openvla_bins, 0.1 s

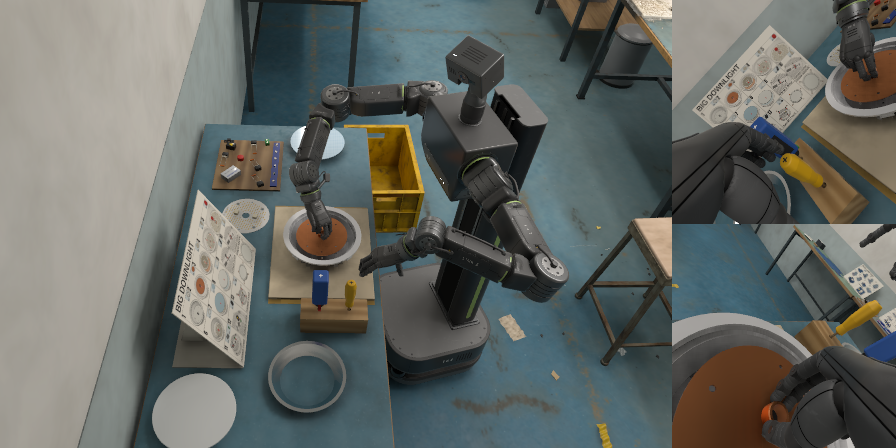R -42 25 1778, -5 68 73, 52 64 -56, 16, tips 13 24 104, 19 52 105, 4 53 106, -9 36 47, -18 35 43. L 120 121 1492, -5 67 74, 99 15 -7, 81, tips 13 10 103, 18 -89 104, 3 -90 105, -11 -90 102, -24 -88 86. Base. Camera 1410, 5 -68 -74

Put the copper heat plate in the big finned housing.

128 129 129 127 127 128 3 128 128 128 128 128 128 128 128 128 128 128 128 128 128 128 128 128 128 128 128 128 255 128 128 128 128 128 128 128 128 128 128 128 128 128 128 128 128 128 128
